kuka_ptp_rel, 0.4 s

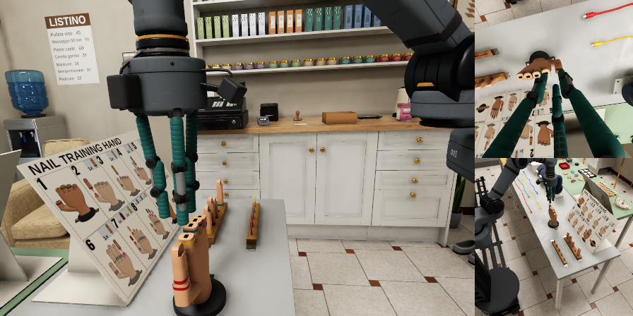R joints -20 -8 40 76 -21 75 -34, 594 259 969, 1 0 -100, -65 76 0, 28. Torso joints 760. Base. Camera 409 575 1127, 28 -93 -24, -96 -28 -4

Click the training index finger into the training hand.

PTP_REL {A1 5.86, A2 1.67, A3 -1.48, A4 4.33, A5 1.19, A6 -3.51, A7 -6.32}
